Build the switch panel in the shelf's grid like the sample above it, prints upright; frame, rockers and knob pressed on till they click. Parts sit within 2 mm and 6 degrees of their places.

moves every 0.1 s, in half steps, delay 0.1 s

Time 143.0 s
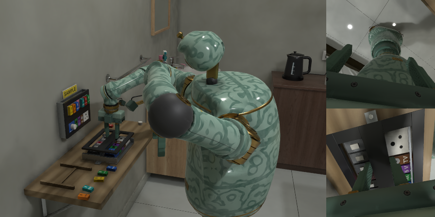C520 R446667602500600501596500474036e499597648 L500616482500600500484500599110e507563410

R500510498
R502506500
R502506500
R500504500
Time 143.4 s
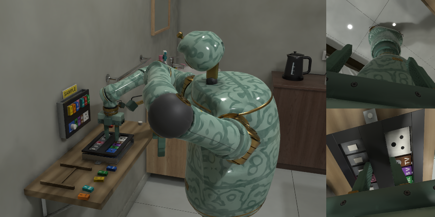C520 R446670602501600501596499474036e498598648 L500616482500600500484500599110e507563410

R500504500
hold
hold
R502500500500500500510
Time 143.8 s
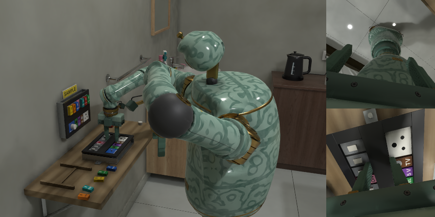C520 R446671602501600501596500474036e498598648 L500616482500600500484500599110e507563410

R502500500500500500507
hold
hold
hold
R500492500
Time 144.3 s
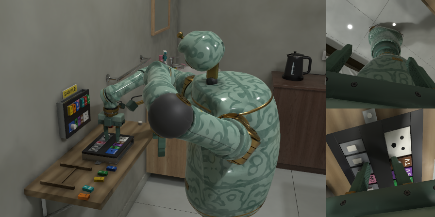C520 R446671602501600501596500474043e498598648 L500616482500600500484500599110e507563410

R499486496500500500477
R494486479e482486489
R490492461500500500494
R487500460
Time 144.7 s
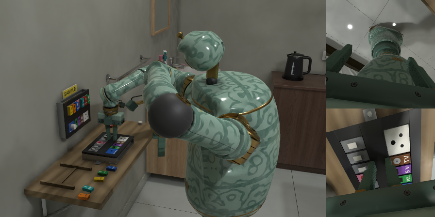C520 R446669600501600501597500474020e497597647 L500616482500600500484500599110e507563410

R493508469
R495512485
R499514494
R502514500
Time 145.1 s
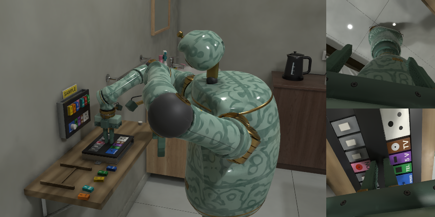C520 R444670594501600501596500474014e491596643 L500616482500600500484500599110e507562410

R502520500
R502524500
R502528500
hold
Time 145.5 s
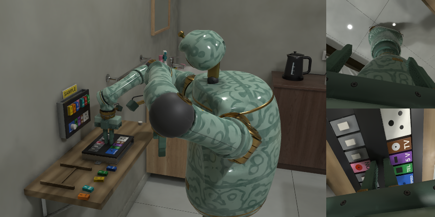C520 R444670594500600501596500474014e491596643 L500616482500600500484500599110e507562410

hold
hold
R502512500
R502496498500500498508
R502476488500498498500
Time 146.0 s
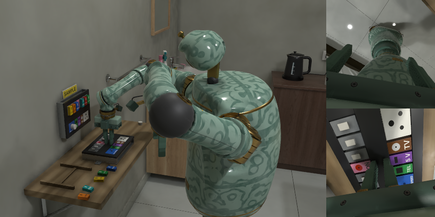C520 R444670594500600501596500474014e491596643 L500616482500600500484500599110e507563410

R501462471500496500510
R502470439500492500500
R499488407500488500508e441476451
R495500385500488500500
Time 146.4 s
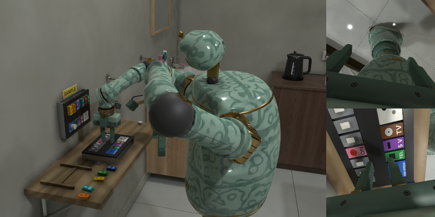C520 R444665584501600501597499478037e488594641 L500616482500600500484500599110e507562410

R496500377500488500507
R499498372498486500500
R499500372498486500508
R498504375498486500500
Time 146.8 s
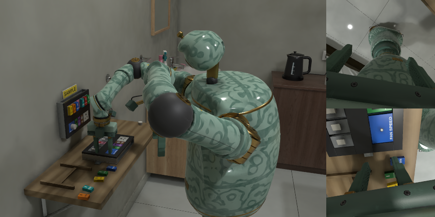C520 R443665558501600501599499487052e472590623 L500616482500600500484500599110e507562410

R498512377498486500500
R498528401498490500500
R498542429498492500500
R498538462
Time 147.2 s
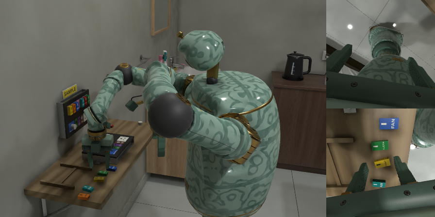C520 R443670535501600501600499496052e462591602 L500616482500600500484500599110e507562410

R498526486498498502500e493514483
R500512500e500500498
hold
hold
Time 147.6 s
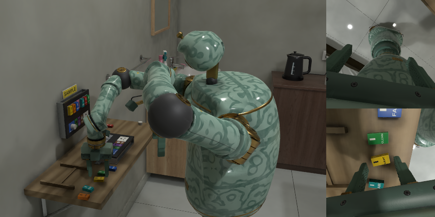C520 R443674532500600500600500497052e460595597 L499616482500600500484500599110e507563410

hold
R498500500
hold
R502504500
